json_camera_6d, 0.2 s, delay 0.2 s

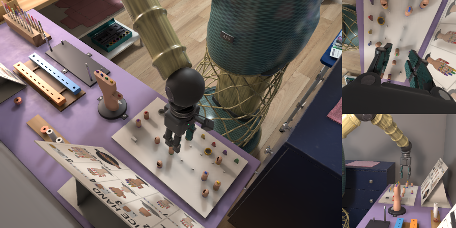R 24 71 765, -3 56 82, -67 60 -43, 44. Camera 1628, 2 -57 -82
{"arm": {"position": [0.024, 0.071, 0.765], "rotation": [0.737, 0.570, -0.363, -0.675, 0.597, -0.433], "gripper": 0.044}}

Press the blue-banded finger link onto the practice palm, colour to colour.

{"arm": {"position": [0.083, 0.135, 0.766], "rotation": [0.732, 0.568, -0.377, -0.681, 0.591, -0.432], "gripper": 0.044}}
